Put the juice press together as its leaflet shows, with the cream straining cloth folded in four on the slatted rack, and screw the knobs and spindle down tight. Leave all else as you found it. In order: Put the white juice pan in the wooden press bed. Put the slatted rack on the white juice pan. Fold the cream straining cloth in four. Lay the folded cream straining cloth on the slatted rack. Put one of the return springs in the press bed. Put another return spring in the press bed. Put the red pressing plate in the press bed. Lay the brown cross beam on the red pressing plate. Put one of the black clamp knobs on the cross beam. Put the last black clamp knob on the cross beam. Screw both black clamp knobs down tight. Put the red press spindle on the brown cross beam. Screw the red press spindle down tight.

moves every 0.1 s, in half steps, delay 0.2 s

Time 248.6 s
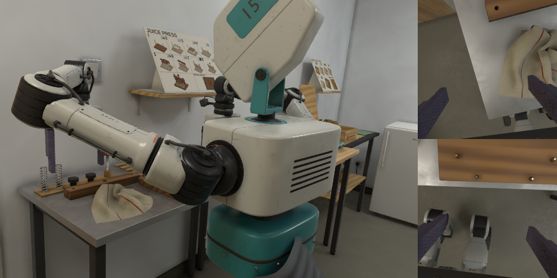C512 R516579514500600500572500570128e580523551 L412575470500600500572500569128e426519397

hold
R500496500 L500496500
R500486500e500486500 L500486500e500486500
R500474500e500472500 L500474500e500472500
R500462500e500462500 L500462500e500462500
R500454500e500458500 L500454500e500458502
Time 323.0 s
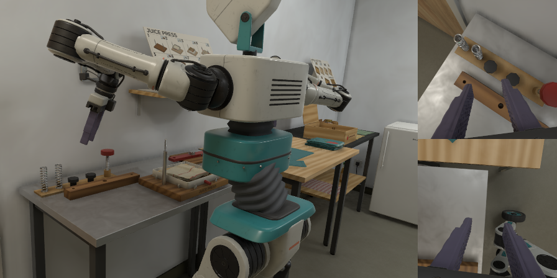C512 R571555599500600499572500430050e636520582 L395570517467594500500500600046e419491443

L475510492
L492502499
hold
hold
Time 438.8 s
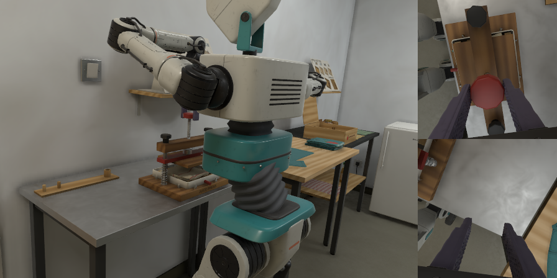C512 R544556602500600499537501593050e616508601 L487546549499600500431499573051e439480492

L502502500498614498500
L502502500496614497500
L502502500496614499500
L502502498496614499500e501518508
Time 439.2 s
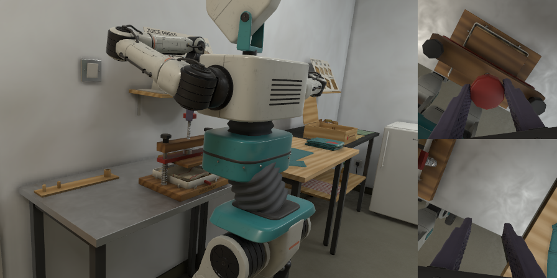C512 R544555602500600499537501593050e616508601 L487546549499600501524500597051e437487493

L502502498496614499500
L500502498496614501500
L500502500498616502500
L500502500498616502514
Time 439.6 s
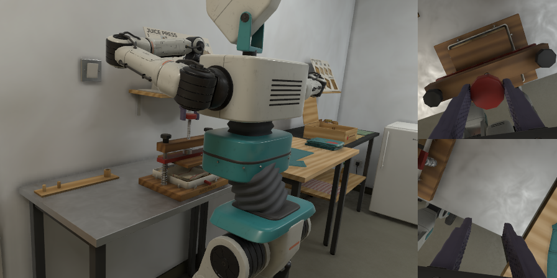C512 R544556602500600499537501593050e616508601 L487547549500600500590500544051e436492495

L500502500498614502500
L500502500498598502500
L500500500500516502500
L500500498500430502500e503458490
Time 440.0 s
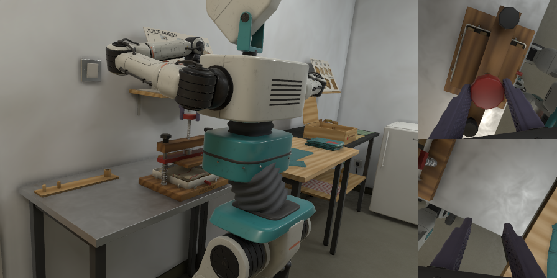C512 R544556602499600499537501593050e616508601 L487547549500600499593500462065e436496496

L500500498500394502500
L500498500502388500500e503464490
L500500502502388500500
L500500500500386500500
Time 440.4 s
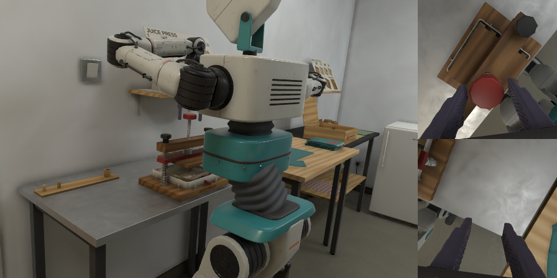C512 R544555602499600499537501593050e616508601 L487547549499600499598501518065e437490495

L500500500500386500500
L500500500500388500500e505472491
L500500500502388500500
L500500500502388500500
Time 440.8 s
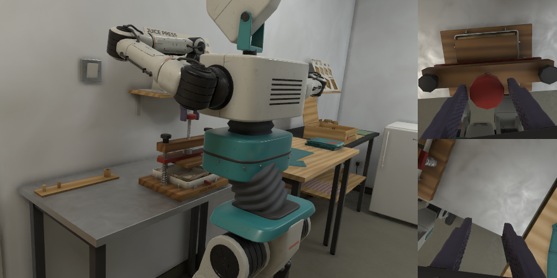C512 R544556602500600499537501593050e616508601 L487547549499600499549501587065e437485493

L500500500502388500500
L500500500500388500500
L500498500500388500500
L500500500502388500500
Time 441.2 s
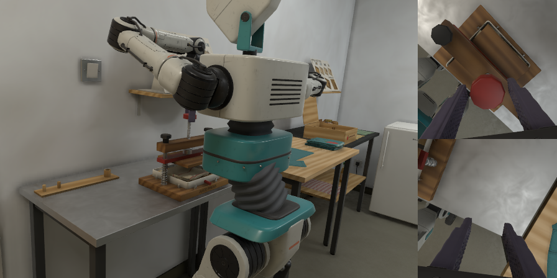C512 R544556602500600499537501593050e616508601 L487547549499600500465500594065e439479492

L500500500502388500500
L500500500502388500500
L500500500500388500500
L500500500500388500500
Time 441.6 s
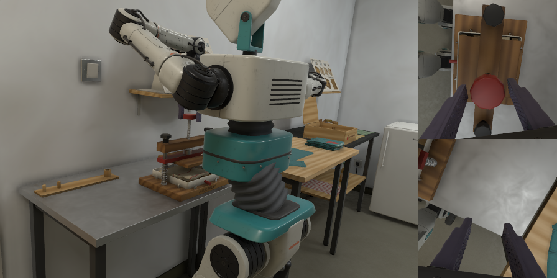C512 R544556602500600499537501593050e616508601 L487547549499600500403499524065e442472490

L500500500502388502500
L500500500502388502500
L500498500500388500500e528464490
L500498500500388500500
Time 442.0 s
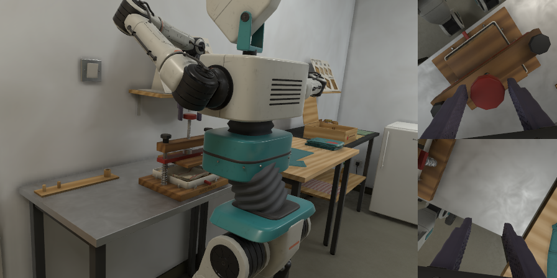C512 R544556602500600499537501593050e616508601 L487547549499600500419499441065e446465488

L500500500502388500500
L502500500502388500460
L500500500500388500460
L500500500500396500460
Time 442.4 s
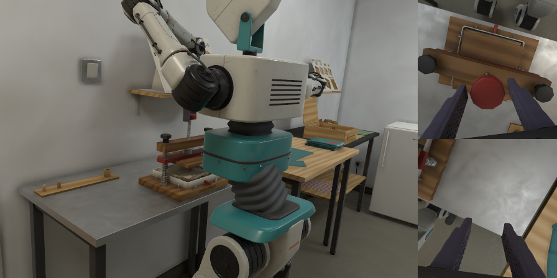C512 R544556602500600499537501593050e616508601 L487547549500600500482500402065e451459486

L500500500500436500500
L500500500500478500500
L500500500500496500490
L500500500500500500490
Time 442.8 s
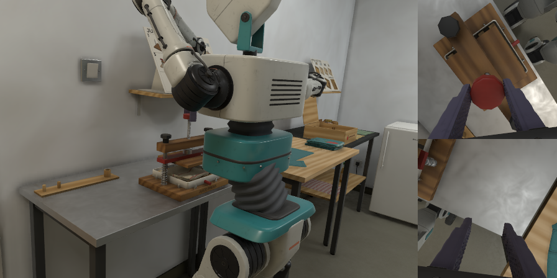C512 R544556602500600499537501593050e616508601 L487547549500600499543500410051e458454485

L500500500500502500490
hold
hold
hold
hold
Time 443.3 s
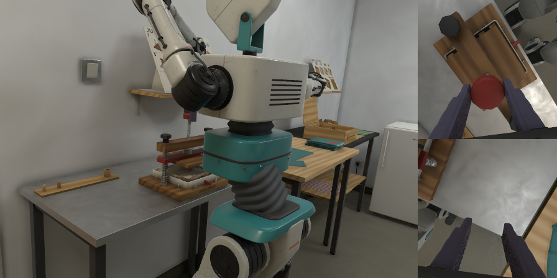C512 R544556602500600499537501593050e616508601 L487547549500600499542500409051e458454485

hold
L500500500500548500500
L500500500500598500500
L500500500500612500500
L500500500498612498500e466532509
L500500500498614498500
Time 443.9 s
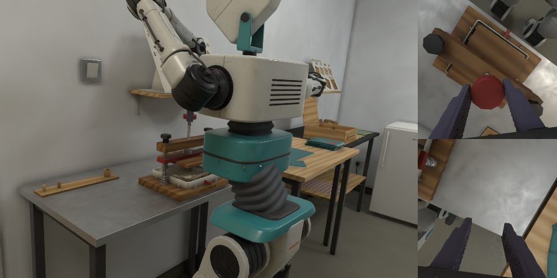C512 R543556602500600499537501593050e616508601 L487547549499600500485500401051e452459486

L500500500498614500500
L500500500498614500500
L500500500498614500500
L500500500498614500500
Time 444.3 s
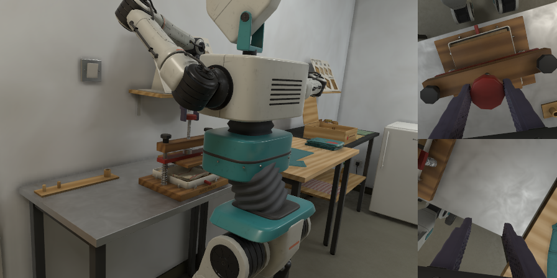C512 R543556602499600499537501593050e616508601 L487547549499600500414499449051e445467488

L500500500500614500500e487528508
L500500500500612500500
L502500500498612500500
L502500500498614500500
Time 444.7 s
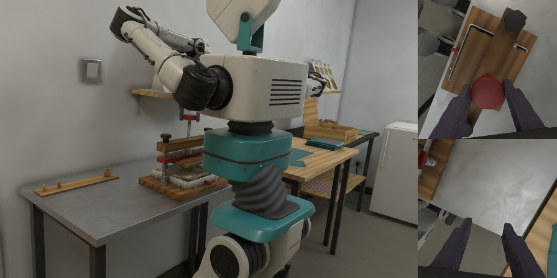C512 R544556602500600499537501593050e616508601 L487548549499600500403499523051e442472489

L502500500498614498500
L502500500498614498500e489526506
L502500500498614498500
L502500500498614498500
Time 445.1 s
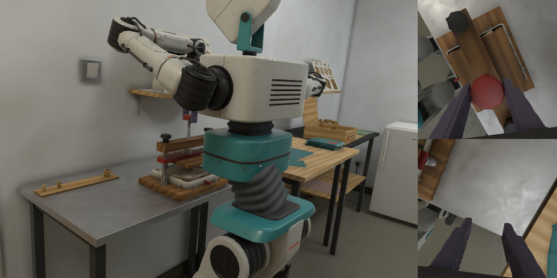C512 R543555602499600499537501593050e616508601 L487548549498600500466500594051e439480492

L502500500496614497500
L502500498496614499500
L502500498496614499500e499520508
L502500498496614499500
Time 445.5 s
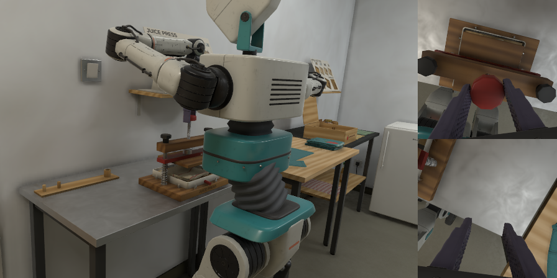C512 R543556602500600499537501593050e616508601 L487548549499600501541500591051e437485493

L502500498496614501514
L502500498498614502500
L500500498498598502500
L500500498498518502500
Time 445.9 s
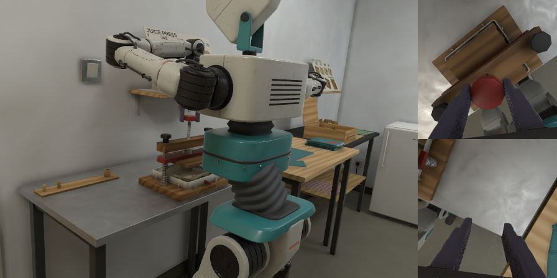C512 R543556602500600499537501593050e616508601 L487548549500600500596500527051e436491494

L500500498498430502500e506478499
L500500498500394502500
L500500498500388502500
L500500500500386502500
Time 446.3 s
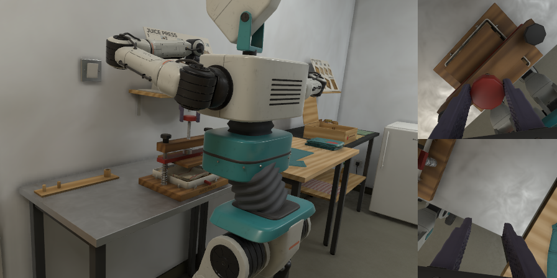C512 R544556602499600499537501593050e616508601 L487549549500600500590500543063e436490494

L500500502500386502500
L500500500500388500500
L500500500502388500500e505472491
L500500500502388500500
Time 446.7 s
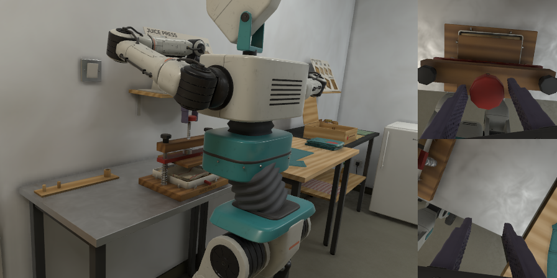C512 R544556602500600499537501593050e616508601 L487549549499600499535501594065e437487494

L500498500500388500500
L500498500500388500500
L500500500502388500500
L500500498502388502500e512466490
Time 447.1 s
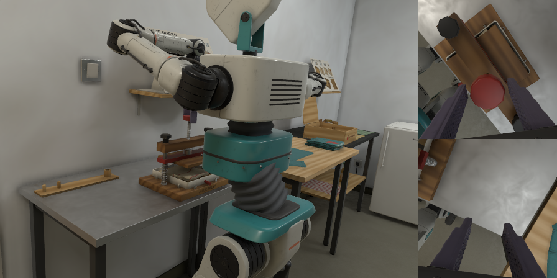C512 R544556602500600499537501593050e616508601 L487548549499600499451501587065e439481492

L500500500502386500500
L500500500500388500500
L500500500500388500500
L500500500502388500500e522464491
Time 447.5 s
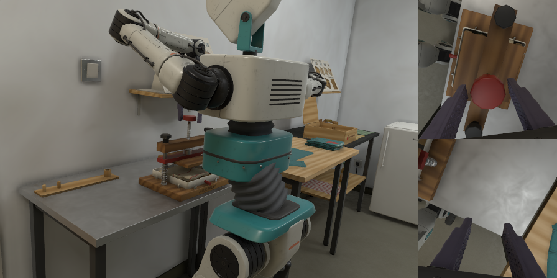C512 R544556602499600499537501593050e616508601 L487549549499600500402499518065e441474490

L500500500502388500500
L500498500500388500500
L500500500500388502500
L500500502500388502500
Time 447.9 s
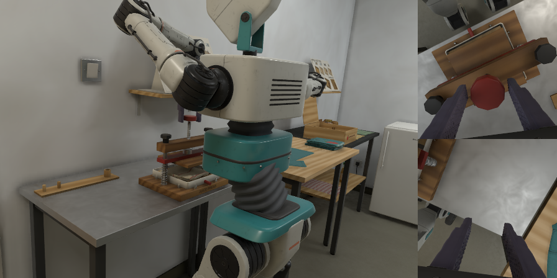C512 R544556602500600499537501593050e616508601 L487549549500600500422499437065e445467488

L500500500502388500500
L500500500502388500500e536462489
L500500500500388500460
L500498500500388500460
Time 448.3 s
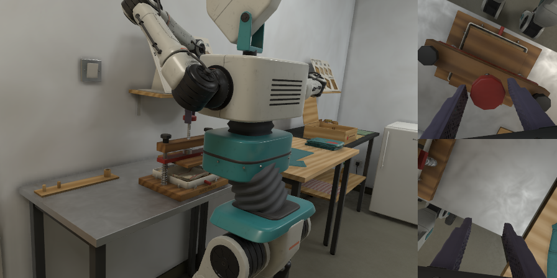C512 R543556602500600499537501593050e616508601 L487549549500600500509500400065e453457486

L500498500500404502460
L500500500500484502500
L500502500500570500460
L500502498500608498490
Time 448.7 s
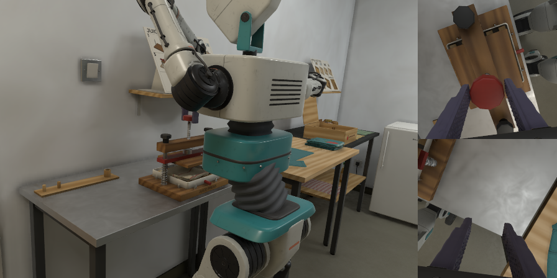C512 R544556602500600499537501593050e616508601 L487548549499600499564500423051e460452485

L500502500498614498490
L500502500498612500490
L500502500498612500500
L500502500498612498500
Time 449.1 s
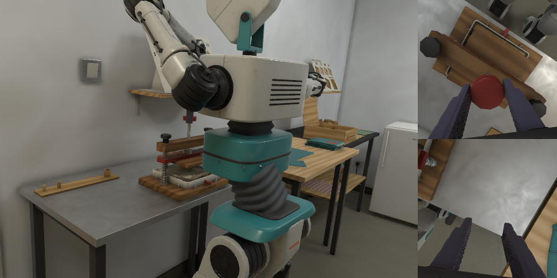C512 R544556602499600499537501593050e616508601 L487549549499600500490500400051e453458486

L500502500496612499500
L500502500498612500500e480530511
L500502500498612500500
L500502500498612500500
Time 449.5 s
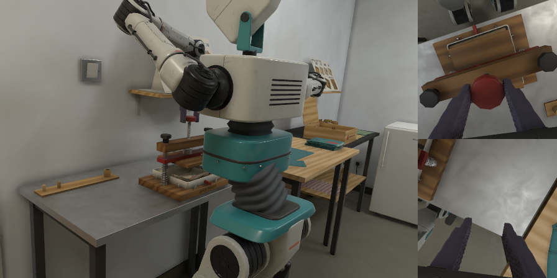C512 R543555602499600499537501593050e616508601 L487549549499600500418500443051e445467488

L500502500498614500500
L500502500500614500500
L502502500500612500500
L502502500498612500500e493524507
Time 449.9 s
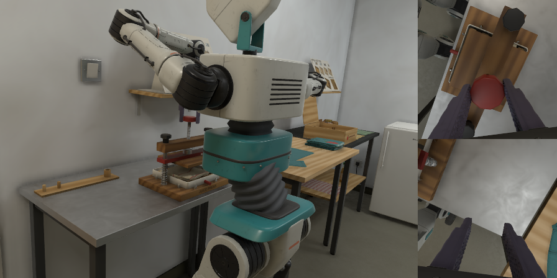C512 R544556602499600499537501593050e616508601 L487549549499600500407499537051e440476491

L502502500498612500500
L502502500498612498500
L502502500498612498500
L502502500498612498500
